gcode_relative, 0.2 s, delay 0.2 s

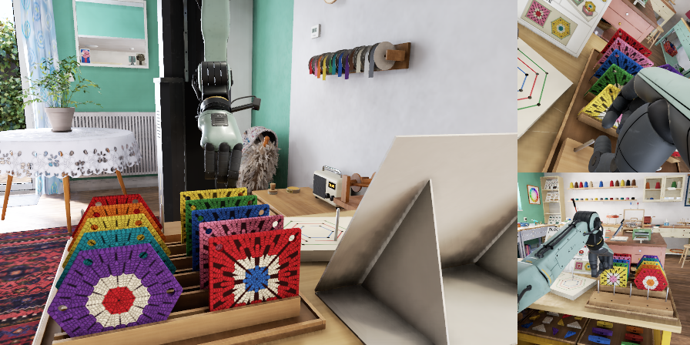R 481 -141 112, 0 0 -100, 95 -32 0, 4, tips 22 40 129, 24 73 131, 8 52 89, -13 48 79. Camera 1164 -453 304, -85 48 -20, 49 87 2

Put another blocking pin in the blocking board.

G91 G1 X-0.4 Y-0.7 Z-16.9 A0.0 B0.0 C0.0 S4.3
